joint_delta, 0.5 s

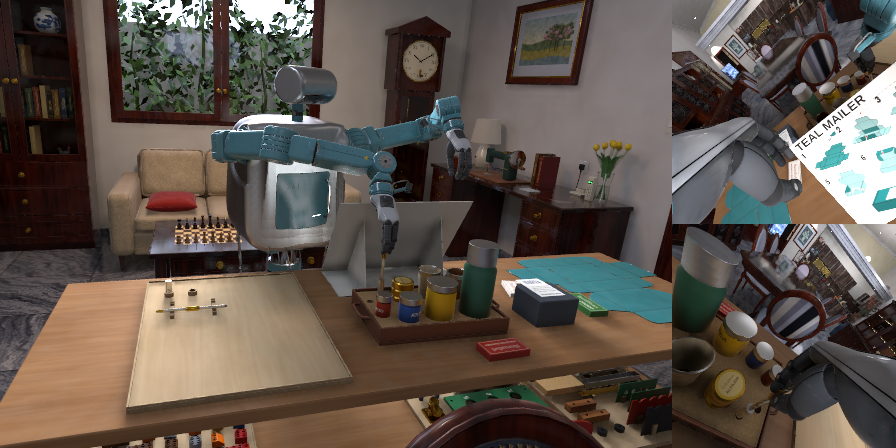R joints 107 -2 -105 68 67 -86 98, 599 -3 996, 0 -4 -100, 89 -45 1, 2, tips 14 38 124, 24 52 125, 7 58 126. L joints 147 77 -115 113 93 -73 26, 468 360 1153, 0 0 -100, -98 17 0, 29, tips 15 -25 124, 24 -69 126, 6 -69 126. Torso joints 296. Base. Camera 1506 -748 1391, -81 52 -28, 53 85 6

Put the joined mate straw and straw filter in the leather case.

R495502494513490501516498t500514495i500499500m499488494 L500500500500500500500501t500500500 B500500500
